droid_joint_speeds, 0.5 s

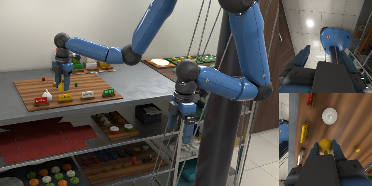R joints 27 19 84 0 -103 -62, 503 -428 59, 1 -1 -100, 58 -81 1, 42. L joints 0 -33 145 0 -112 0, 222 216 114, 0 0 -100, 0 -100 0, 94. Torso joints 753. Base. Camera 779 1113 673, -37 -85 -38, -92 38 7

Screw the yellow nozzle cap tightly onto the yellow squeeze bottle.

[0.51, 0.03, 0.32, 0.01, -0.24, -0.64, 0.58, 0.01, 0.00, 0.00, 0.00, 0.00, 0.00, 0.00, 0.000, 0.000, 0.000, 0.000]
